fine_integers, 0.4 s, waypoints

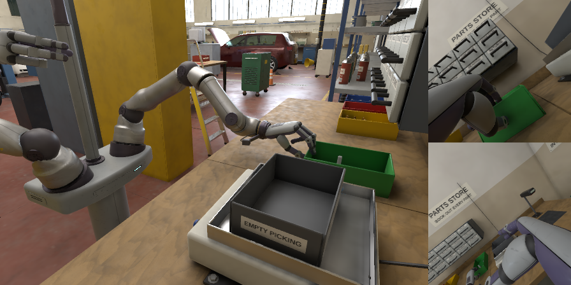R 285 -238 370, 64 73 -25, 76 -65 6, 106, tips 16 -12 136, 28 115 137, 5 116 138, -11 31 88. L 816 135 53, 76 -6 -64, -64 6 -77, 14, tips 17 -33 136, 24 -66 137, 6 -61 137, -11 -28 75. Camera 853 -633 391, -40 83 -39, 90 43 -2
28550,-23815,36963,-19409,-9524,-15516,10560,1650,-1245,13563,2838,11470,13733,550,11576,13786,-1090,3080,8814,81619,13463,5280,-16354,17856,-8308,1362,1655,-3318,13643,2374,-6572,13723,550,-6089,13743,-1094,-2808,7463

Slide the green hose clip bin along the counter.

28552,-23822,36964,-19412,-9523,-15518,10560,1639,-1214,13573,2838,11469,13733,550,11575,13786,-1107,3107,8853,80038,12975,5272,-16325,17817,-8344,0,1742,-3967,13451,2383,-6152,13607,550,-5648,13512,-1094,-2843,7129
